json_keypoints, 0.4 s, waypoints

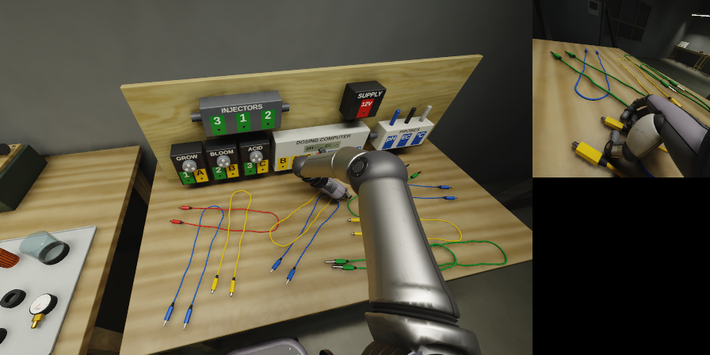R 536 -369 0, 31 -47 -83, -83 -56 0, 13, tips 14 22 91, 14 58 91, 5 37 62, -8 33 55. Base. Head -12 48. Camera 128 -17 602, 66 -14 -74, -21 -98 0
{"arm": {"points": [499.2, -312.7, 99.7, 550.1, -359.5, 0.2, 522.9, -377.8, 0.4], "thumb": [14.3, 21.7, 90.7], "index": [14.2, 57.5, 91.3], "middle": [5.2, 36.7, 62.3], "ring": [-8.4, 33.5, 55.4]}, "base": [0.0, 0.0, 0.000], "head": [-0.209, 0.836]}

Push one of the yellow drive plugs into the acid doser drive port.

{"arm": {"points": [499.0, -312.3, 99.4, 547.5, -360.9, 0.1, 525.3, -375.8, 0.2], "thumb": [14.3, 25.2, 90.7], "index": [14.2, 52.6, 91.4], "middle": [5.2, 36.7, 62.0], "ring": [-8.4, 33.9, 55.1]}, "base": [-0.1, 0.0, 0.000]}
